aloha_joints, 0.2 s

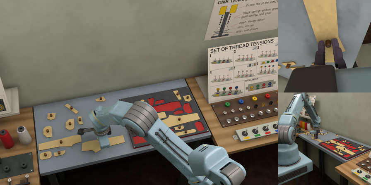R joints -45 53 -12 92 5 43 103, 515 337 20, 0 0 -100, -100 0 0, 15. Torso joints 540. Base. Camera -252 468 1343, 59 -23 -78, -30 -95 5
[-0.777, 0.920, -0.217, 1.603, 0.088, 0.753, 1.795, 0.22, 0.540, 0.000, 0.000, 0.000]

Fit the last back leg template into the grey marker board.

[-0.778, 0.921, -0.216, 1.605, 0.091, 0.749, 1.796, 0.22, 0.540, 0.000, 0.000, 0.000]
